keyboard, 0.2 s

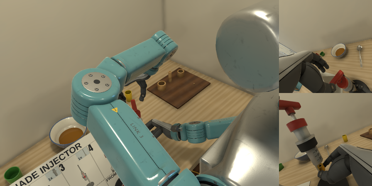R -71 768 629, -86 42 -28, -31 0 95, 5, tips 15 33 124, 16 60 125, 6 45 62. L -77 550 622, 0 100 0, 100 0 1, 44, tips 15 -18 124, 24 -77 125, 6 -76 125. Base. Camera 857, -6 65 76, 100 10 0

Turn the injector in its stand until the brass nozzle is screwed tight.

R> x5 L> x1
